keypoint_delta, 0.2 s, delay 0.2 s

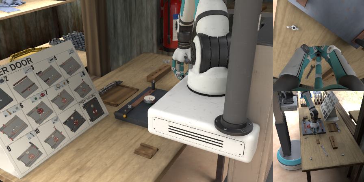R 207 619 1402, 0 100 1, -60 -1 80, 13, tips 0 -14 147, 13 -4 147, 8 12 147, -8 12 147, -14 -4 147. Base. Camera 704, -1 44 90, 100 3 0

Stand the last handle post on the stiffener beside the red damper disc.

R531472400500500518502500479t500508496i492503495m494492495r505489494l510504494
